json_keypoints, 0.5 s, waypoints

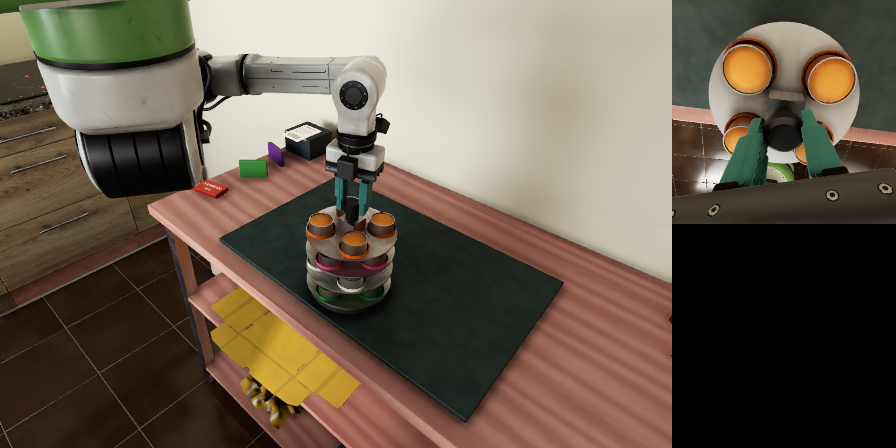R 682 -2 228, 0 0 -100, 35 -94 0, 35. Base. Camera 165 -450 684, 58 55 -59, 70 -71 2
{"arm": {"points": [681.5, -1.7, 347.5, 671.9, 23.6, 227.4, 691.1, -27.9, 227.6]}, "base": [0.0, 0.0, 0.000]}

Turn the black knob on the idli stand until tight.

{"arm": {"points": [681.9, -2.5, 350.1, 698.4, 15.7, 230.1, 665.2, -20.2, 230.1]}, "base": [0.0, 0.1, 0.000]}
